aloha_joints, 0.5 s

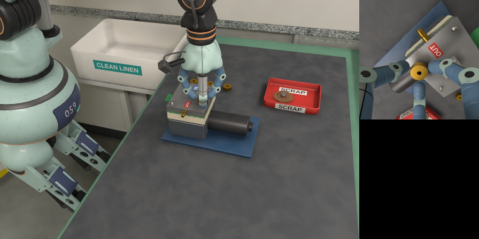R joints 9 24 99 2 48 -112, 483 -76 144, 0 0 -100, -21 98 0, 31, tips 0 -24 147, 20 12 147, -20 12 146. Torso joints 258. Base. Camera 595 -674 603, -21 73 -66, 97 23 -6
[0.155, 0.422, 1.726, 0.033, 0.841, -1.960, 0.22, 0.000, -0.024, 0.147, 0.020, 0.012, 0.147, -0.020, 0.012, 0.146, 0.258, 0.000, 0.000, 0.000]

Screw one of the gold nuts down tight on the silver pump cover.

[0.155, 0.431, 1.734, 0.035, 0.819, -2.931, 0.22, 0.000, -0.024, 0.147, 0.020, 0.011, 0.147, -0.019, 0.012, 0.146, 0.258, 0.000, 0.000, 0.000]
